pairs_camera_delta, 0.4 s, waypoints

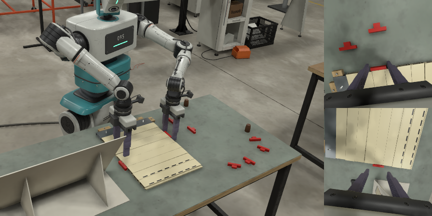R -160 158 1503, -8 86 50, 57 45 -69, 65. L 34 119 1770, -8 86 51, 55 46 -69, 65. Base. Camera 1006, 8 -86 -50

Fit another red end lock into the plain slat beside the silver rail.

R: position x=+0 y=+0 z=+0 rotation rx=-0.1 ry=-0.1 rz=+0.0 | L: position x=+11 y=-36 z=-17 | base forward=+0 left=+0 turn_left=+0.0
